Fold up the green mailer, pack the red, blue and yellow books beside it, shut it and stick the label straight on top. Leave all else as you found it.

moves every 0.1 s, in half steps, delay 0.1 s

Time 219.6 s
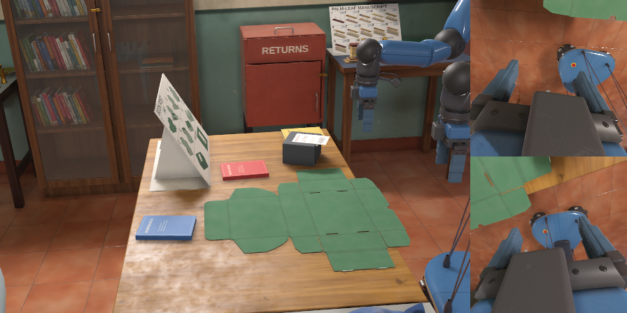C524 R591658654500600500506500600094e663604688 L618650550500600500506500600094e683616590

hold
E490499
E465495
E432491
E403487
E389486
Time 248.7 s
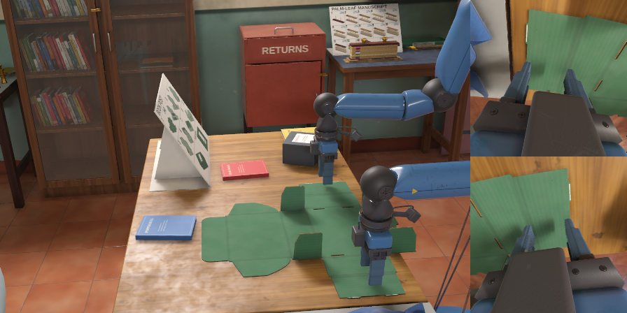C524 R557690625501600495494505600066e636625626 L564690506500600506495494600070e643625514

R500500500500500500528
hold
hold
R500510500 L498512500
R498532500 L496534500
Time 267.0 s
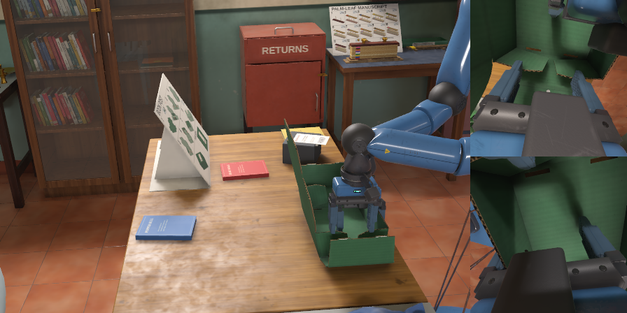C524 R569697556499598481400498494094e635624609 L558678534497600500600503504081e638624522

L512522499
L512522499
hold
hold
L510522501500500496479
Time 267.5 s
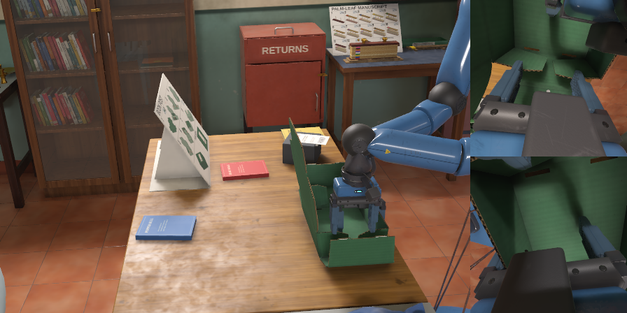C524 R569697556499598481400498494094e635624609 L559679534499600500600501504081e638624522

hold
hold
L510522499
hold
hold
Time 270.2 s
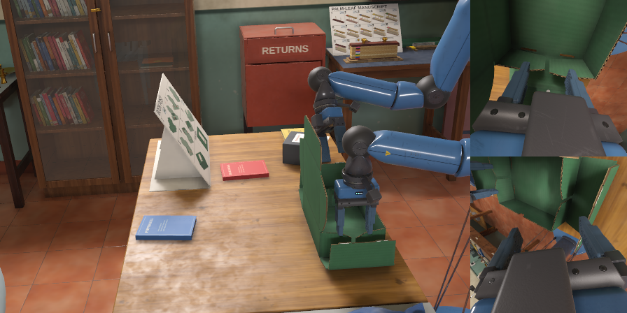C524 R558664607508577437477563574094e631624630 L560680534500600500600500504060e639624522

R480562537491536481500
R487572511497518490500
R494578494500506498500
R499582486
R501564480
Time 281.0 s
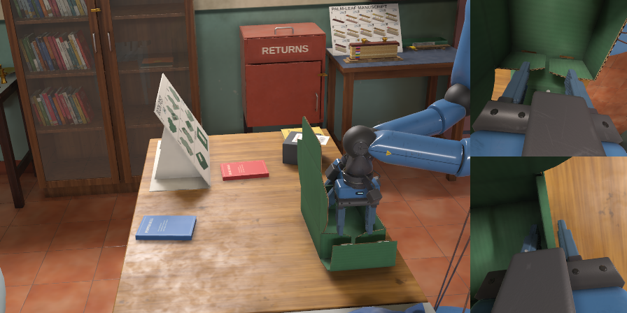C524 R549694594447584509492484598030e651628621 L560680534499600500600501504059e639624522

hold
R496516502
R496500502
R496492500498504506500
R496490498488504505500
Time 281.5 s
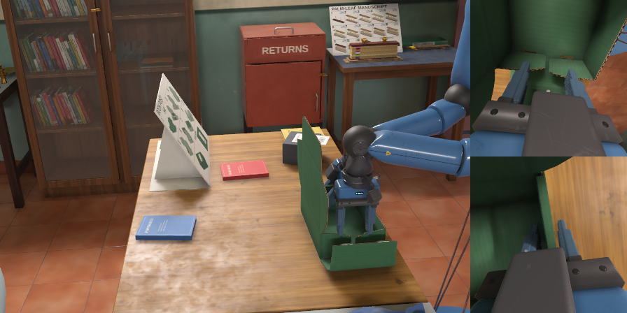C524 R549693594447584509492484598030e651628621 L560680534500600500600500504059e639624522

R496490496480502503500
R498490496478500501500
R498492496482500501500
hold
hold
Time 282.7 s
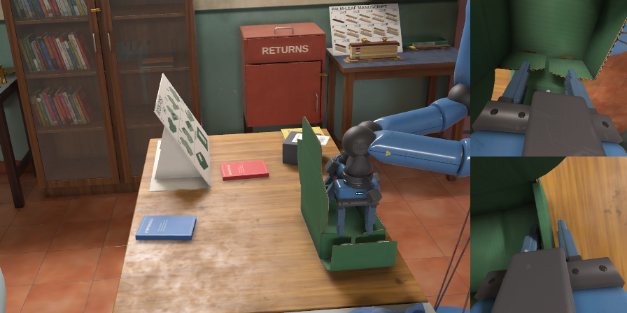C524 R549691594446584496493500600030e654628623 L560680534500600500600500504059e639624522

R498508500500500500470 L502502500
R498516500 L502486500
R498518500 L500452498502496498500
R500516500 L502424496504490496500
L504432494511476491500
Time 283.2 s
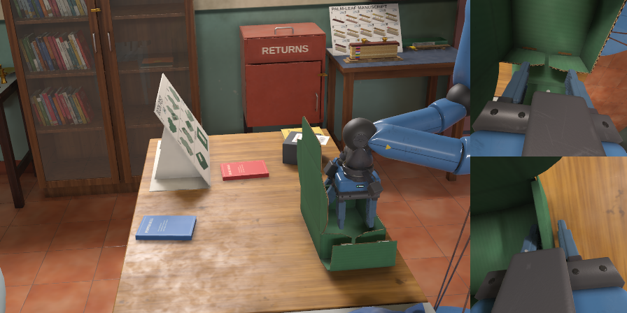C524 R548693593447584496493500600016e653628623 L561670534501600501600499507060e638624522

R500514502 L507456490517460487500
L507472486523448489500
L507478484529442492500
L507480484531442492500
L507482486529446492500
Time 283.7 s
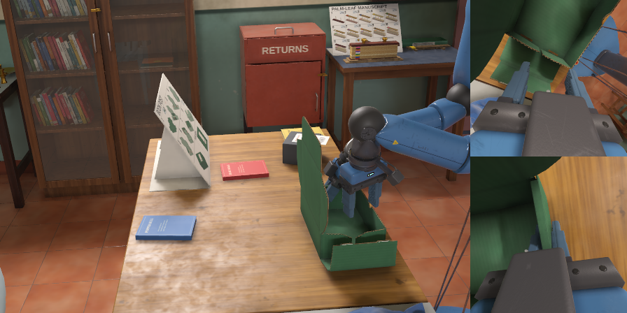C524 R548693593447585496493500600013e653628623 L563661530503597526585484550060e638624517

L504490492518466493500
hold
hold
hold
hold
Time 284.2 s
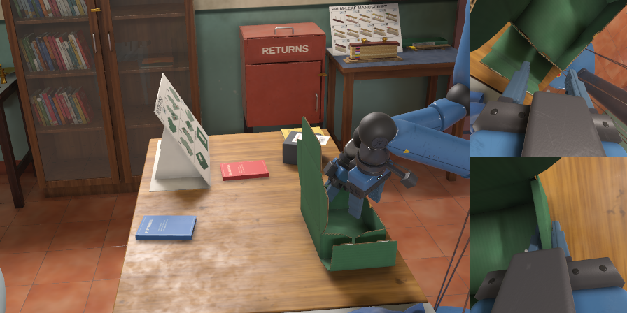C524 R548693593447585496493500600013e653628623 L564660529502594534576477561060e640625516

hold
L496502500
L494504500
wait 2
L498500500
hold
L496504492504488494534
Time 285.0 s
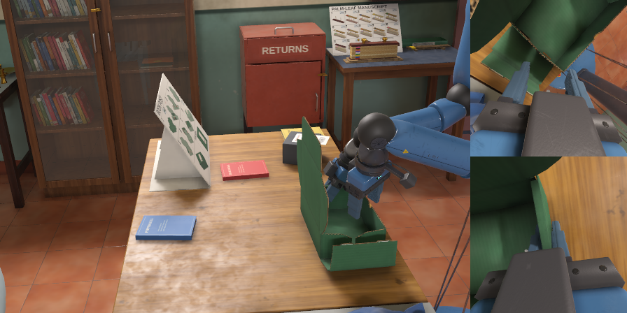C524 R548693593447585496493500600013e653628623 L563660529502594534576477561060e639624515

L495512480515468483500
L494518472522454475500
L494518470524450473500
L494518470524450473500
L492518469522448473500
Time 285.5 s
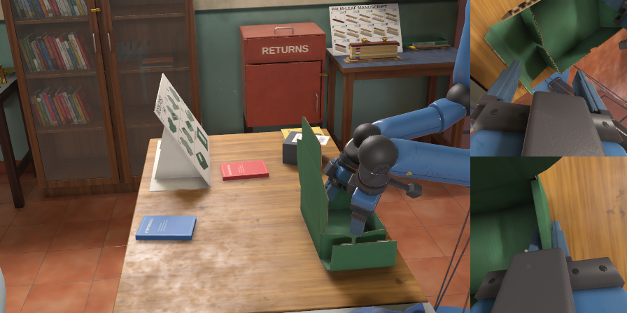C524 R548693593447585496493500600013e653628623 L562664522503585552540451577094e637623510

L492520469522450473500
L490526471522452475500
L491544479517460479500
L494564494511476487500
L496578508506488494500
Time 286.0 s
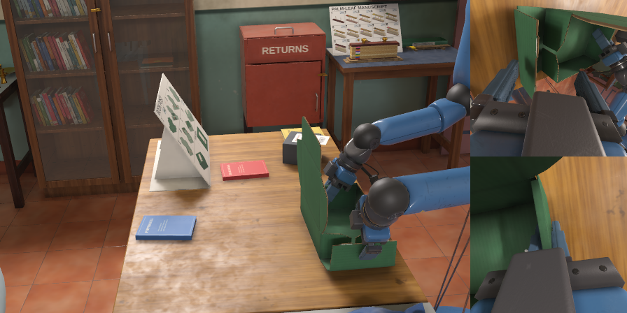C524 R548693593447585496493500600013e653628623 L561674516497575567498433574094e636623506

L497586514
L499568518
L497532524498500500500
L496506528
L498500530
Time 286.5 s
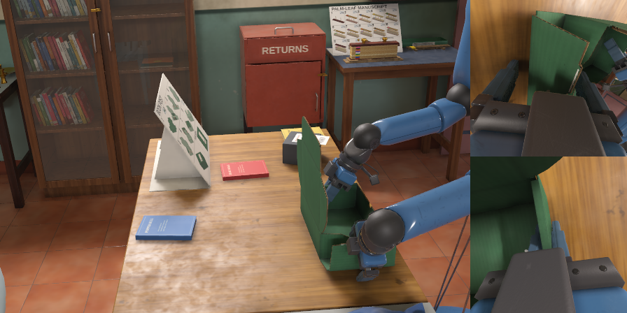C524 R548693593447585496493500600013e653628623 L560688521496574567496433574094e635622506

L496492526
L497478520
L497466518
L497460522
L496458528504500500500
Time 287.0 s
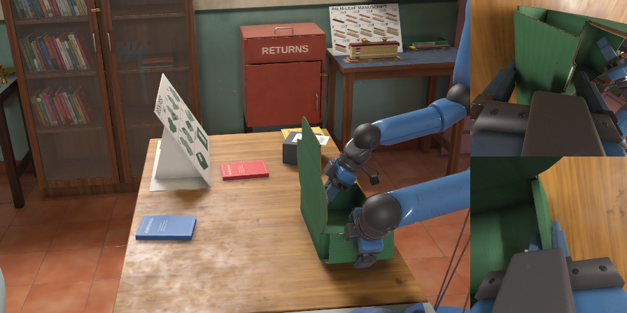C524 R548693593447585496493500600013e653628623 L560681528496574567495433574094e638624510

L496462532510500501500
L496470536516500501500
L496478538520500501500
L496488530518500499500
L497496516
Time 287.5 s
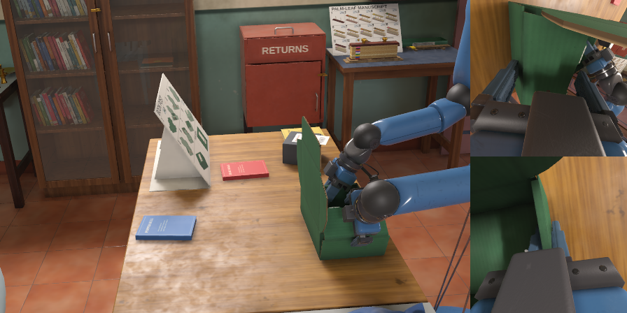C524 R548693593447585496493500600013e653628623 L559673537495565576496424565094e639624511

hold
hold
hold
L498502502500500500476
hold
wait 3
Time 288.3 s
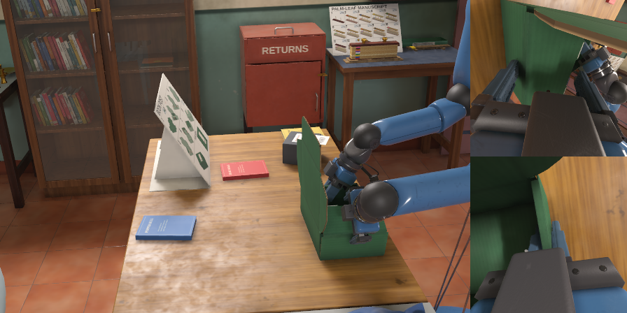C524 R548693593447585496493500600013e653628623 L559673538495565576496424564092e639624511

L498500500
hold
hold
hold
hold
L496516494486498499465
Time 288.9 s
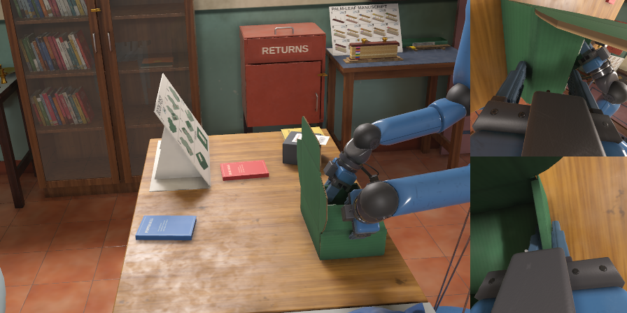C524 R548693593447585496493500600013e653628623 L559673537495564576496424564070e639624511

L497532486470496498500
L499530490464498498500
L498522496464500496500
L496516502462500496500
L496514504464500498500
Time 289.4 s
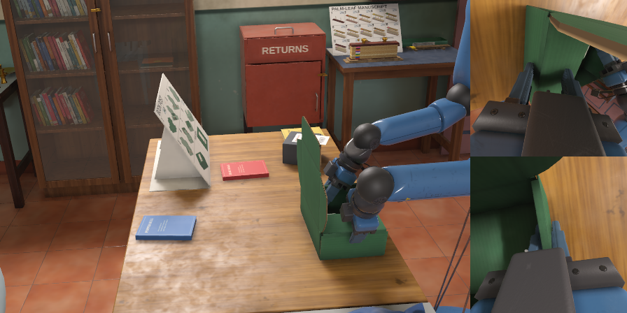C524 R548693593447585496493500600013e653628623 L559679535496585552493448585036e640625514

L498510502468500498500
L498510502470500498500
L498512502472500498500
L498514502474500496500
L498516502474500496500
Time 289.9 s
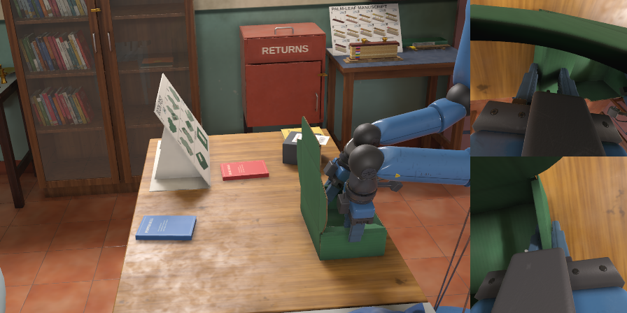C524 R548693593447585496493500600013e653628623 L559682536498596526492474596035e640625518

L498518502472500498500
L498520502474500498500
L498526500478500499500
L492530498483500511500
L484532497486498525500
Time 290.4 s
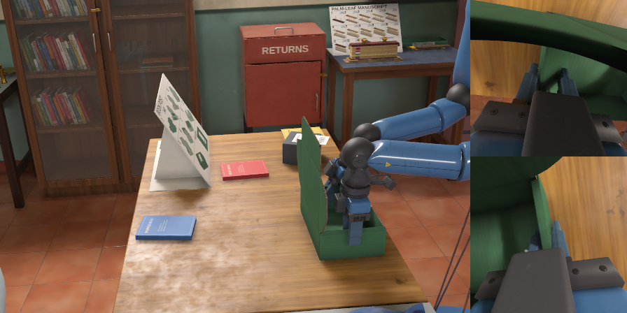C524 R548693593447585496493500600013e653628623 L558687536496600505492495600035e640624522

L482530497490498533500
L482528497492500534500
L484518495492500532500
L484506495494500530500
L484500495496500528500
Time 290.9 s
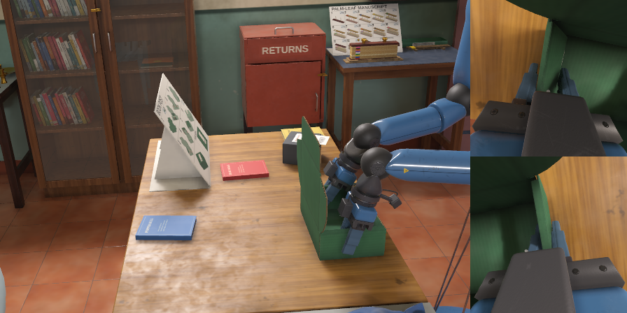C524 R548693593447585496493500600013e653628623 L555692536467594497492500600036e651627521

L484498497498500528500
L486496497498500528500
L486496495496500526500
L490498495497500516500
L494500498500498506500
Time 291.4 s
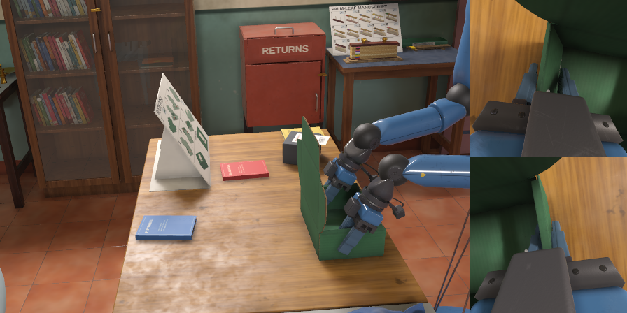C524 R548693593447585496493500600013e653628622 L552691536447585496493500600036e659628520

hold
hold
L496502494500500500465
L498504492
L499504490
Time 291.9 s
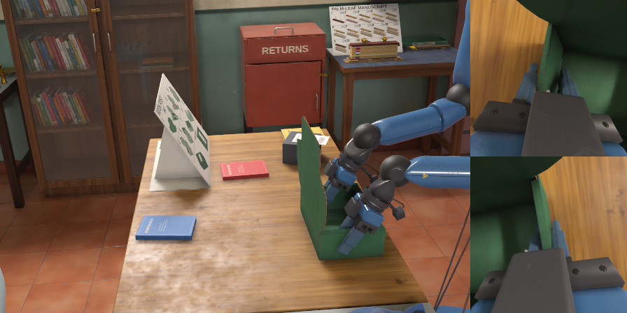C524 R548693593447585496493500600013e653628623 L552691536446584497492499600036e660628519

L499504488
L499502488
L498502494
L498502496
L498502494498500500500
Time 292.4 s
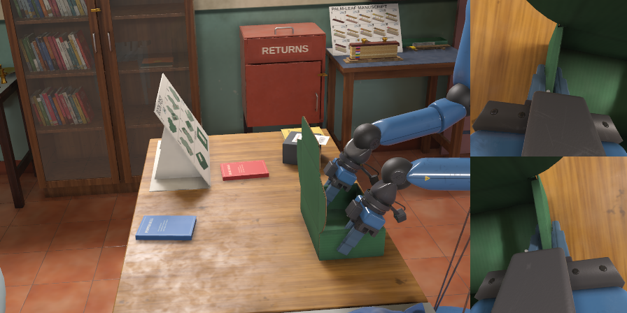C524 R548693593447585496493500600013e653628622 L552691534446584497492499600014e660628519

hold
hold
hold
L498502496
hold
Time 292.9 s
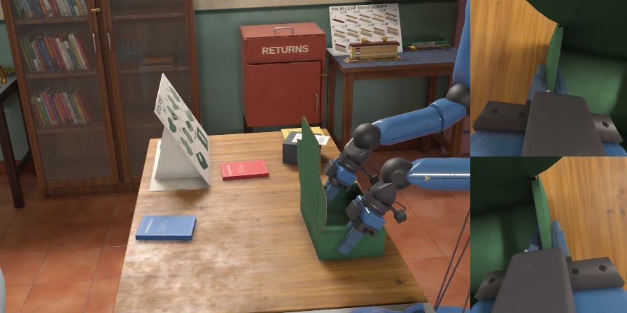C524 R548693593447585496493500600013e653628623 L552691533446584496492500600013e660628519

hold
hold
hold
hold
hold
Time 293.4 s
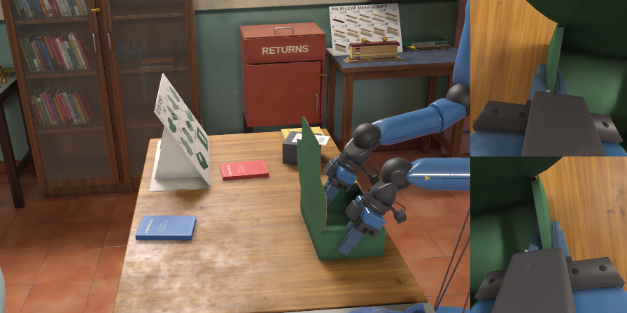C524 R548693593447585496493500600013e653628623 L552691533446584496492500600012e660628519

hold
L498504494492498500509
L498504492482498499500
L498506492474498498500
L499510490470498498500
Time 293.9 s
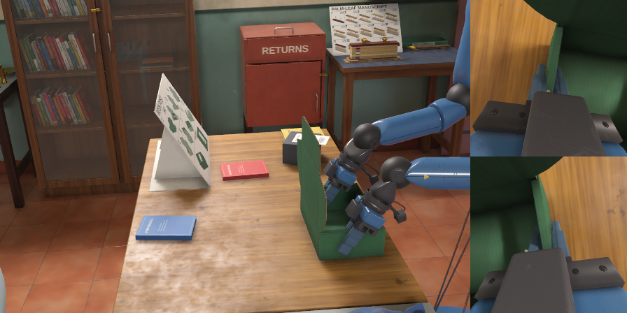C524 R548693593447585496493500600013e653628622 L552691533446583489492509599016e659628520

L498514494480498497509
L498522496488498497509
L498526496494498498509
L498528496494498498509
L498528496
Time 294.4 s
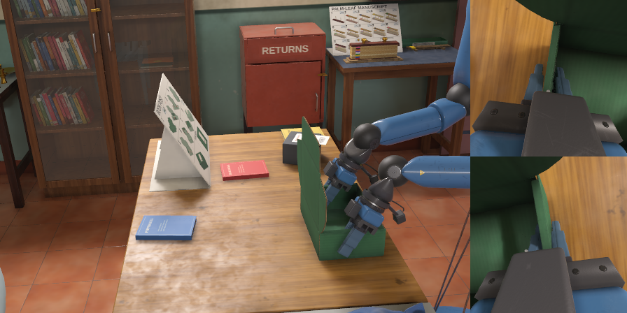C524 R548693593447585496493500600013e652628622 L552692532447583483493516599021e658628520

L498528498496498500509
L498528498
L498526498498500502509
L496524498
hold
hold
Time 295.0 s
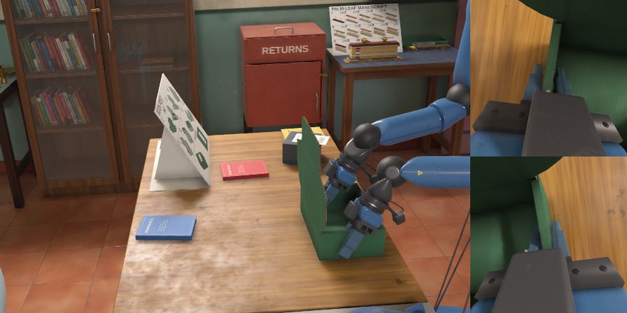C524 R548693593447585496493500600013e652628622 L552693532448584482493516598022e657628520

L496522498498500504510
L496522498498500504508
L496522498
hold
hold
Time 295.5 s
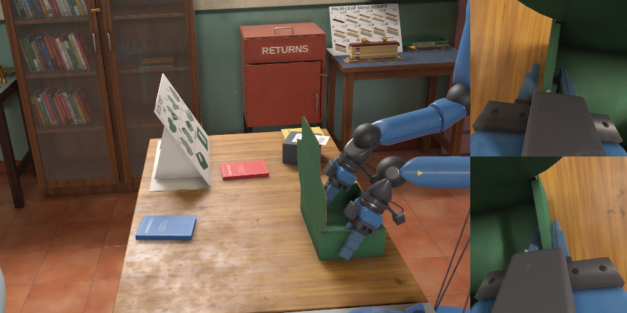C524 R548693593447585496493500600013e652628622 L552693532448584482493517598030e657628520

hold
L496522498
L496524498
L496528498
L496530498
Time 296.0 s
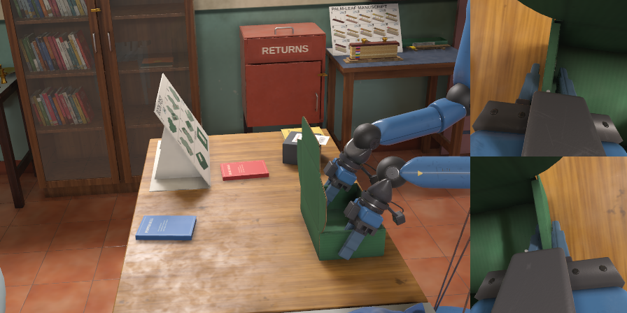C524 R548693593447585496493500600013e652628622 L552694532448584482494517598030e657628520

hold
hold
L496520496
L496504496
L496496498504496506500
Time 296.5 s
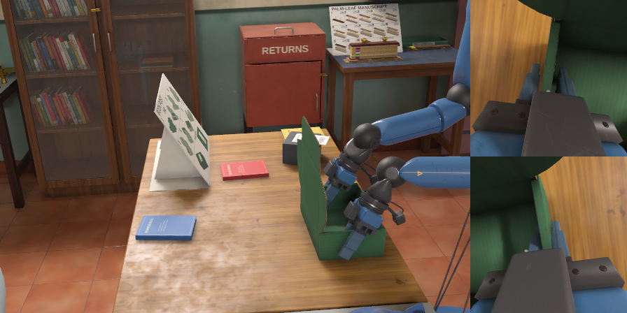C524 R548693593447585496493500600013e653628622 L552693532449584482494517598030e657628520

L494492500514498507500
L496492502520498505500
L498492504522498503500
L496492506518500503500
hold
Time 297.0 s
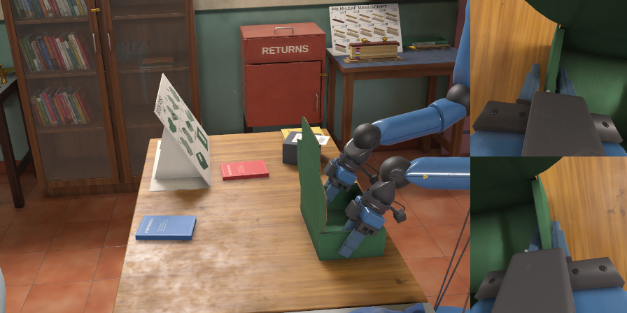C524 R548693593447585496493500600013e653628623 L552691533446584495492500600030e660628519

hold
hold
R500514502500502502517
hold
hold
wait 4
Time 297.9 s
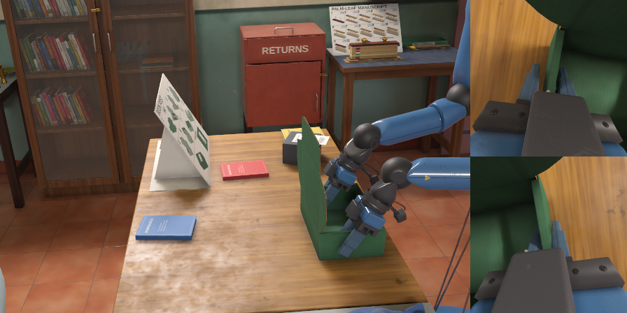C524 R548693593447585496493501600028e653628622 L552691533446584496492500600030e660628519

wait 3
R498508502
R496502500502498504500
R492494496
R490488493500498502500
R492488496500498502500
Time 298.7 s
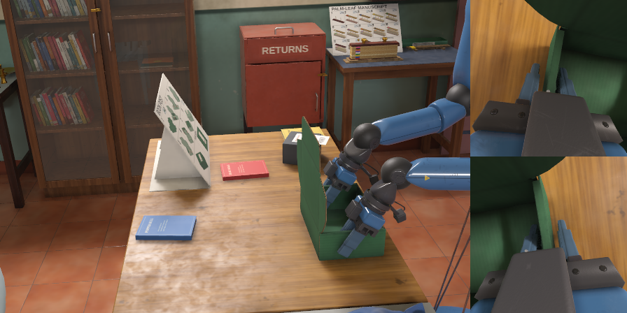C524 R548693593447584496492500600030e653628622 L552691533446584496492500600030e660628519

hold
hold
hold
hold
hold
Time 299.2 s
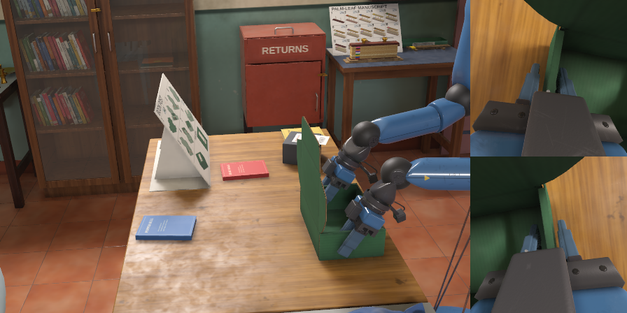C524 R547691592446584495491500600030e652628622 L552691533446584496492500600030e660628519

R500500500
hold
hold
R510462501 L510464501
R520426503 L520428501
R524414503 L524414501
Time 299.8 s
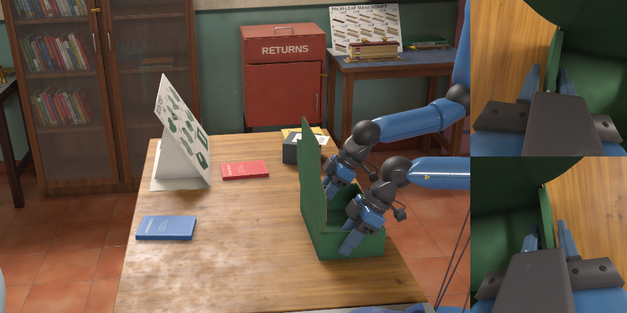C524 R548685592446584495492500600030e655628623 L553686533446584496492500600030e663629518

R526422506500496498500 L530420504500502500500
R527452522506476492500 L549450515496510496500
R528486542515456487500 L571484526493518490500
R529502552517446485500 L578498531491520487500
R527504554517446483500 L582498533491522487500
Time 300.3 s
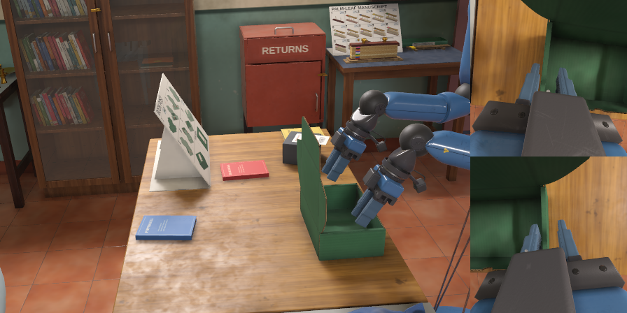C524 R555672599453588490469494595030e660629625 L566672537450586498501503600030e674628515

R517504553519446483500 L584498533491522487500
R503502552519446483500 L582498533491522487500
R485504551519446483500 L580498535491526485500
R465504550519446483500 L578498539489530481500
R445502551517446483500 L567498544487534479500
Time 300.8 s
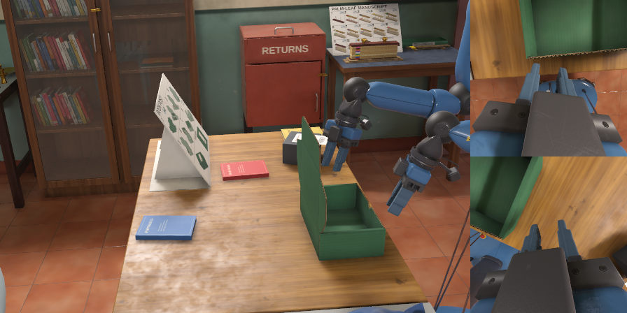C524 R557673612472595486429489569030e652628625 L587671545459591499522510597030e682627510

R429502552517446483500 L553496549485538479500
R417502549517448485500 L529494550483540477500
R411500547517450485500 L507494549483540475500
R407500547517450485500 L491494548485540475500
R413500543517454487500 L487494543485538477500
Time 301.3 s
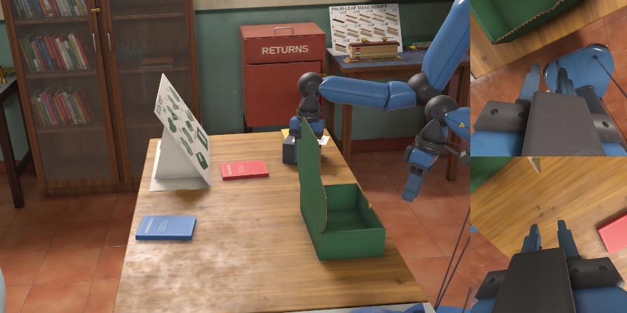C524 R535674627495600494402496519030e614616627 L598670559479598496559516579030e670629515

R448498527510472493500 L490494525491524487500
R483498509
hold
hold
L502500500
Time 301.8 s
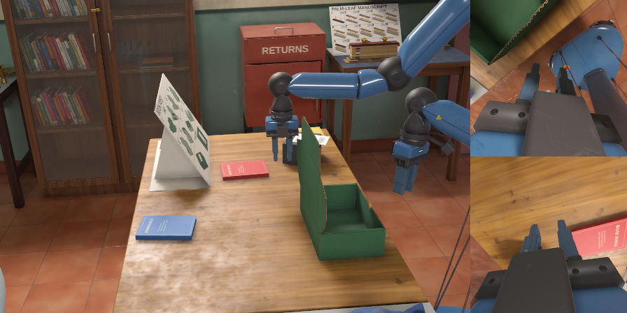C524 R525674632501600499400501502030e604609628 L596669564487599493571514568030e665629519

hold
hold
R498502498
R500500498
hold
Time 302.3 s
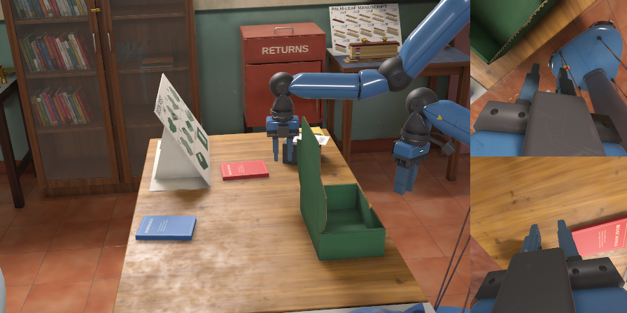C524 R525675632501600500400501502030e605610628 L596669564486599493571514569030e665629519

hold
hold
B501496501
B504487504
B508475509
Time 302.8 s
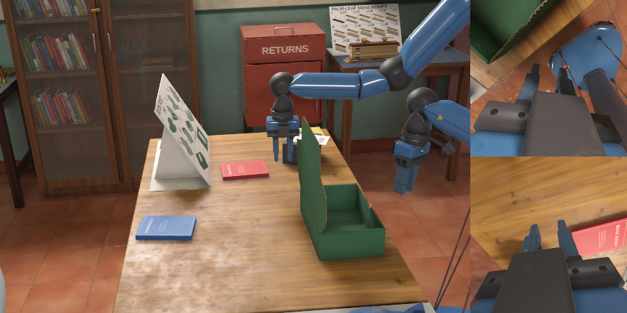C524 R525674632500600500400500502030e604610628 L597669564486599494571514569030e665629519

B512463514
B515453517
B517446519
B519443520
B519443521
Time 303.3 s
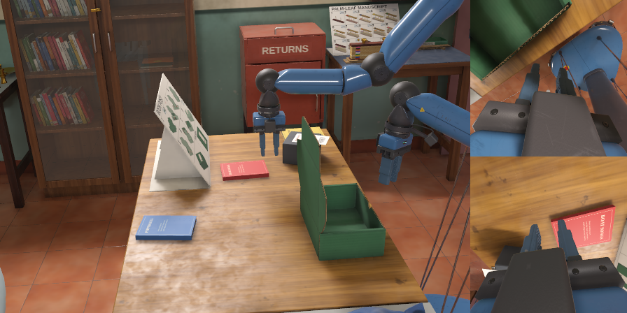C524 R514674644500600500400500497030e593610645 L589669580487599493567514572030e660629539

B518447520
B515454517
B512464513
B508475509
B504487505
